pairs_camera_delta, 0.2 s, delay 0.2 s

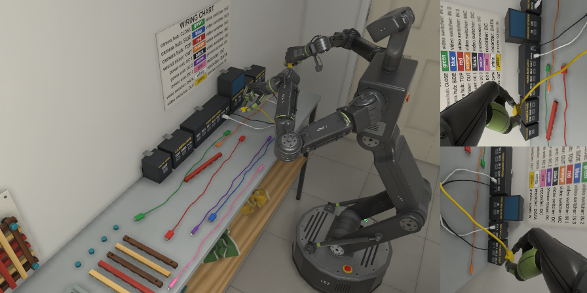R 350 -411 1839, -3 13 99, -100 7 -4, 7, tips 16 31 124, 15 62 126, 7 45 62, -10 43 56, -22 42 51. L 108 -162 1524, -60 77 20, 46 54 -70, 7, tips 14 -32 124, 15 -62 125, 7 -45 62, -10 -43 56, -22 -41 51. Base. Camera 1911, -1 -78 -62

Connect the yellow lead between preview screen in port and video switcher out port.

R: position x=-48 y=+19 z=-20 rotation rx=-1.8 ry=-11.9 rz=-10.5 grip=-7 thumb thumb_x=+3 thumb_y=+23 thumb_z=-9 index index_x=+4 index_y=-23 index_z=-9 middle middle_x=+0 middle_y=+0 middle_z=+1 ring ring_x=+0 ring_y=+0 ring_z=+0 little little_x=+0 little_y=+0 little_z=+0 | L: position x=-5 y=-26 z=+35 rotation rx=+0.0 ry=+14.2 rz=+9.4 grip=-7 thumb thumb_x=+4 thumb_y=-28 thumb_z=-12 index index_x=+5 index_y=+28 index_z=-13 middle middle_x=+0 middle_y=+0 middle_z=+0 ring ring_x=+0 ring_y=+0 ring_z=+0 little little_x=+0 little_y=+0 little_z=+0
